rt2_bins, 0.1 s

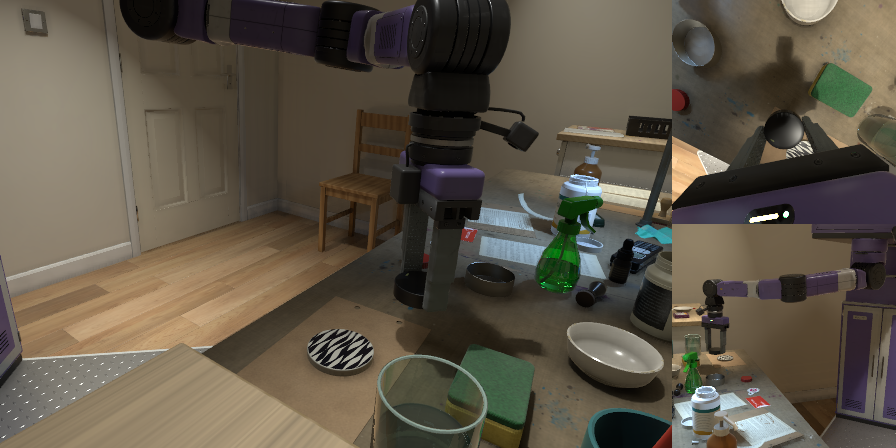R 663 -546 74, 1 0 -100, 0 -100 0, 62. Camera 472 -941 292, 20 92 -33, 98 -19 6

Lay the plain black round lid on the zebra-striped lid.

0 113 125 127 128 128 128 136
